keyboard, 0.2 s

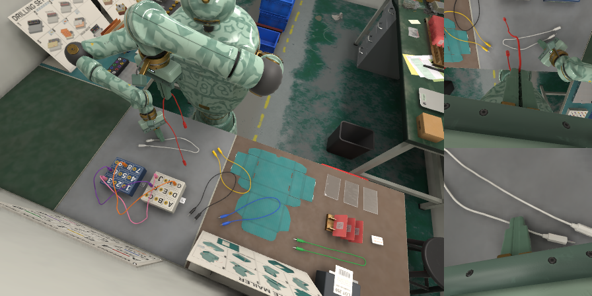R -234 858 475, 27 88 -38, -81 0 -59, 0. L -137 477 417, 0 100 0, -86 0 51, 2. Base. Camera 875, 5 89 45, 100 -6 0

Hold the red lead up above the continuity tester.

L> x1
